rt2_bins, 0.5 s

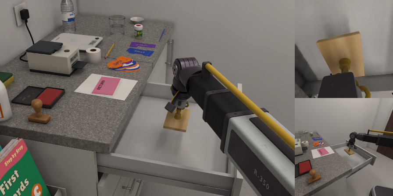R 713 -178 835, 12 -1 -99, -70 -71 -8, 0. Camera 3 389 1459, 72 -45 -52, -52 -85 2

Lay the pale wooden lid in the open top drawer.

0 127 127 69 128 142 128 255
